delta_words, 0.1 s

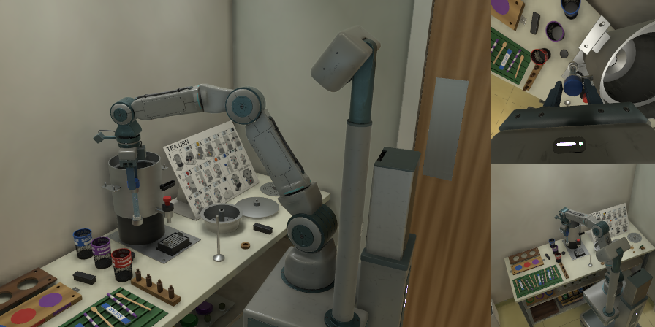R -347 586 1298, 0 100 0, -9 0 100, 42. Base. Camera 842, 0 38 93, 100 1 0

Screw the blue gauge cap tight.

R right 0 ccw 28 B500500500
